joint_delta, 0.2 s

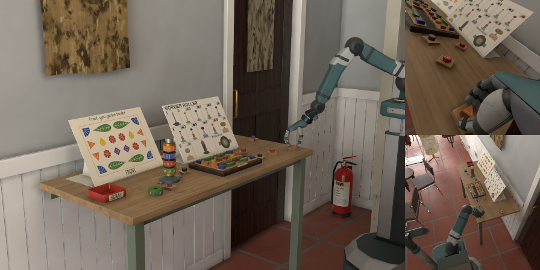R joints 46 52 105 -15 19, 487 -407 28, 18 10 -98, 49 -87 0, 27, tips 15 25 125, 24 68 125, 6 68 125. Torso joints 736. Base. Camera 2720 955 674, -72 -65 -23, -67 74 0

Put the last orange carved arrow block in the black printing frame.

R501499502499499501t500500500i500500500m500500500 B500500500
